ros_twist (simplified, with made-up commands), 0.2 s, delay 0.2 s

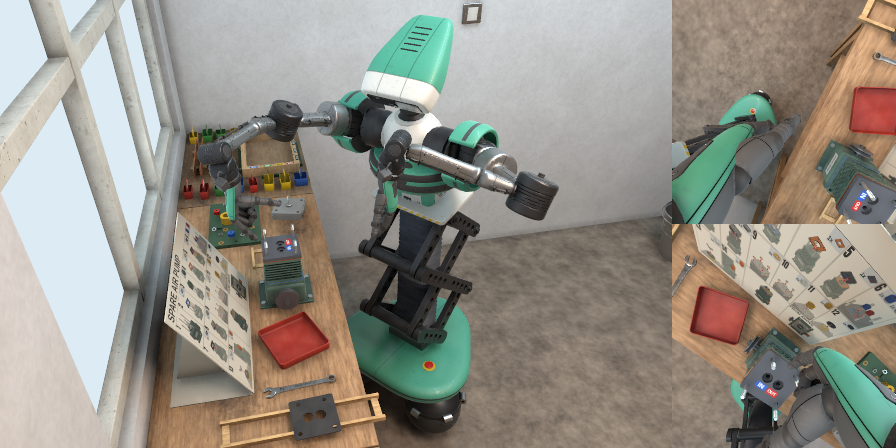R 576 -86 258, -64 50 -58, 46 -35 -81, 72, tips 17 -12 123, 15 106 123, 6 44 75, -10 40 67, -21 39 62. L 413 98 266, 32 -72 -61, 24 -56 79, 11, tips 69 -88 87, 29 -110 120, 5 -117 127, -18 -109 121, -42 -93 104. Base. Camera 1341 871 1057, -61 -56 -56, -66 75 -4

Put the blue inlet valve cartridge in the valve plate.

right_twist: {linear: {x: -0.002, y: -0.001, z: 0.001}, angular: {x: 0.00, y: 0.00, z: 0.00}}
right_gripper: {position: 0.072}
right_thumb: {thumb_x: 0.000, thumb_y: 0.000, thumb_z: 0.000}
right_index: {index_x: 0.000, index_y: 0.000, index_z: 0.000}
right_middle: {middle_x: 0.000, middle_y: 0.000, middle_z: 0.000}
right_ring: {ring_x: 0.000, ring_y: 0.000, ring_z: 0.000}
right_little: {little_x: -0.002, little_y: 0.000, little_z: -0.008}
left_twist: {linear: {x: -0.002, y: -0.001, z: 0.001}, angular: {x: 0.00, y: 0.00, z: 0.00}}
left_gripper: {position: 0.011}
left_thumb: {thumb_x: 0.000, thumb_y: 0.000, thumb_z: 0.000}
left_index: {index_x: 0.000, index_y: 0.000, index_z: 0.000}
left_middle: {middle_x: 0.000, middle_y: 0.000, middle_z: 0.000}
left_ring: {ring_x: 0.000, ring_y: 0.000, ring_z: 0.000}
left_little: {little_x: 0.000, little_y: 0.000, little_z: 0.000}
cmd_vel: {linear: {x: -0.172, y: -0.039}, angular: {z: -0.38}}
